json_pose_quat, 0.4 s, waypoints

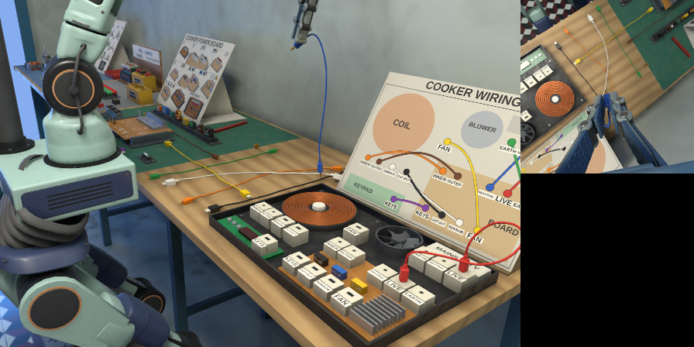R 472 -148 1161, -4 29 -96, 38 89 26, 11. Base. Camera -195 -942 1257, 53 76 -38, 82 -58 0
{"arm": {"position": [0.472, -0.148, 1.161], "rotation": [0.046, -0.187, -0.971, -0.142], "gripper": 0.011}, "base": [0.000, 0.000, 0.000]}

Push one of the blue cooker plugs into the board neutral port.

{"arm": {"position": [0.404, -0.226, 1.153], "rotation": [0.025, -0.093, -0.988, -0.120], "gripper": 0.000}}
